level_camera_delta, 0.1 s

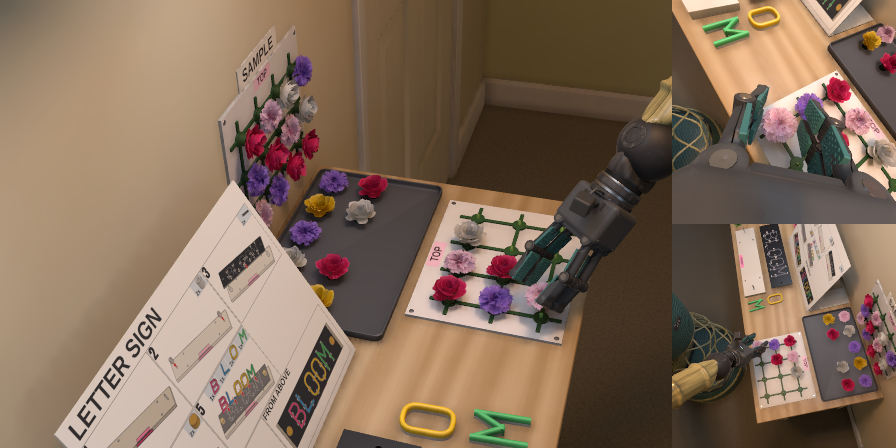R 233 892 978, -61 73 -31, -45 1 89, 49. Base. Camera 963, -3 62 78, 100 5 0

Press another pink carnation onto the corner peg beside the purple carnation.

R500508499503500497484 B500500500
